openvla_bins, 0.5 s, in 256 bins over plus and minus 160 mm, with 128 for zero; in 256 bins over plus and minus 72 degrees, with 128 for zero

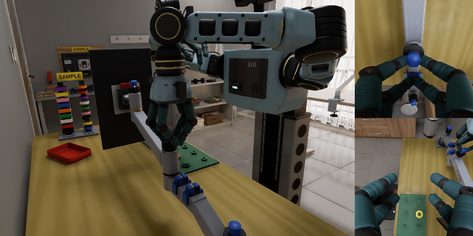R 50 -187 729, 38 87 -33, -85 18 -50, 48, tips 19 -32 131, 19 32 131, -19 32 131, -19 -32 131. L -8 42 505, 4 96 27, 87 -17 47, 12, tips 19 13 129, 19 -14 130, -19 -5 130, -19 5 130. Base. Camera 1180, -4 -96 -27

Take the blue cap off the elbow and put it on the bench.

128 128 128 128 128 128 111 128 128 128 128 128 128 128 128 128 128 128 128 127 121 126 128 128 128 0 128 128 128 128 128 128 128 128 128 128 128 128 128 128 128
